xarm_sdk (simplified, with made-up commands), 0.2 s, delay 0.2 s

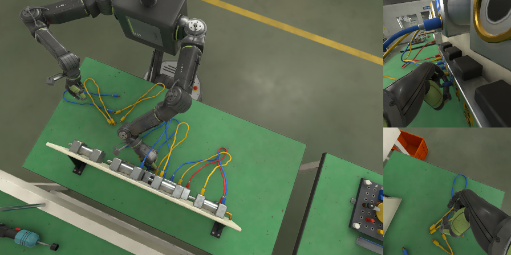R 483 -176 999, 39 52 -76, 1 -83 -56, 14, tips 17 26 107, 18 68 108, 6 44 74, -10 41 66, -21 39 59. L 651 239 899, 50 23 -84, 0 -96 -26, 0, tips 14 -36 105, 19 -58 109, 7 -45 62, -10 -43 56, -22 -42 51. Base. Camera 653 462 2110, -22 -9 -97, -39 92 0
right.set_servo_cartesian([483.5, -176.3, 999.4, -143.5, -19.0, -13.0])
right.set_gripper_position(127)
right.move_thumb(17.2, 26.3, 106.9)
right.move_index(17.5, 67.7, 107.7)
right.move_middle(6.1, 43.6, 74.4)
right.move_ring(-9.7, 40.5, 65.9)
right.move_little(-21.4, 38.6, 59.3)
left.set_servo_cartesian([650.6, 239.3, 898.7, -162.6, -28.9, -8.4])
left.set_gripper_position(1)
left.move_thumb(14.3, -36.3, 105.3)
left.move_index(18.7, -58.1, 109.0)
left.move_middle(6.5, -44.8, 62.4)
left.move_ring(-10.4, -42.6, 56.1)
left.move_little(-22.1, -41.9, 50.7)
base.move(0.0, 0.0, 0.0)

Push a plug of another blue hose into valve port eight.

right.set_servo_cartesian([483.8, -176.7, 999.1, -143.5, -19.0, -12.9])
right.set_gripper_position(131)
right.move_thumb(17.2, 26.3, 106.8)
right.move_middle(6.0, 43.6, 74.6)
right.move_ring(-9.8, 40.4, 65.8)
right.move_little(-21.2, 38.7, 59.4)
left.set_servo_cartesian([644.8, 237.3, 904.8, -162.5, -28.9, -8.4])
left.set_gripper_position(129)
left.move_thumb(17.7, -25.5, 106.4)
left.move_index(17.0, -69.3, 107.5)
left.move_middle(6.5, -43.3, 74.3)
left.move_ring(-10.4, -40.4, 64.5)
left.move_little(-21.1, -38.6, 57.7)
base.move(-0.3, -0.1, 0.0)
